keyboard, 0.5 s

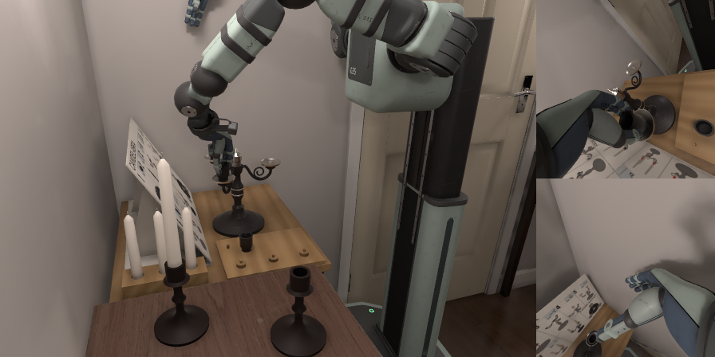R -197 -24 1072, -25 89 -39, -36 28 89, 81, tips 13 -10 103, 18 89 104, 3 90 105, -11 90 102. L -110 313 837, 0 100 0, -29 0 -96, 28, tips 13 -20 105, 20 -60 106, 4 -60 105, -9 -34 50. Base. Camera 515, 0 38 93, 100 1 0

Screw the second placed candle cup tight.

R> d1 r1 s1 L> d1 q58 z7 thumb 1 3 0 index 0 -3 0 middle 0 -4 0
